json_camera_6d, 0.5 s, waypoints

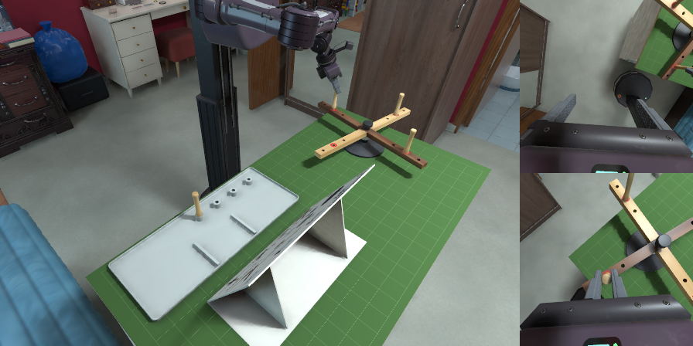R 296 -323 1255, 43 63 64, 15 65 -74, 16. L 397 -676 1356, 0 75 67, -49 58 -65, 110. Base. Camera 761, 0 -75 -67
{"right": {"position": [0.296, -0.323, 1.255], "rotation": [0.889, -0.419, -0.187, 0.152, 0.653, -0.742], "gripper": 0.016}, "left": {"position": [0.397, -0.676, 1.356], "rotation": [0.871, 0.327, -0.367, -0.492, 0.580, -0.650], "gripper": 0.110}, "base": [0.000, 0.000, 0.000]}

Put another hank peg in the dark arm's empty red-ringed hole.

{"right": {"position": [0.297, -0.316, 1.262], "rotation": [0.889, -0.419, -0.187, 0.152, 0.654, -0.741], "gripper": 0.000}, "left": {"position": [0.397, -0.677, 1.357], "rotation": [0.871, 0.326, -0.368, -0.492, 0.580, -0.649], "gripper": 0.110}, "base": [0.000, 0.000, 0.000]}
